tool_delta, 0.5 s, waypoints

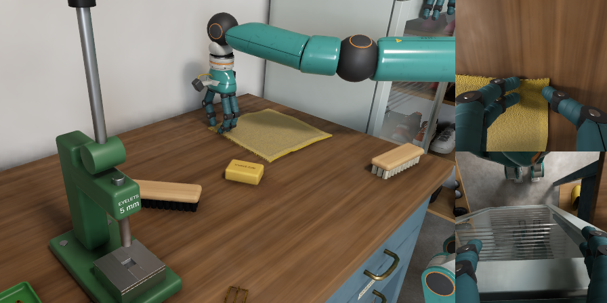R 570 130 1076, 0 100 0, -71 0 -70, 126, tips 0 -75 146, 12 74 147, -12 74 147. L -12 394 900, -2 100 0, -64 -1 77, 28, tips 0 23 145, 12 -22 146, -12 -22 146. Camera 1293, 1 46 89, 100 -3 0

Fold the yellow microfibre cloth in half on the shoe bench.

R500500500 L500500503500500500488t500494500i500507500m500505500
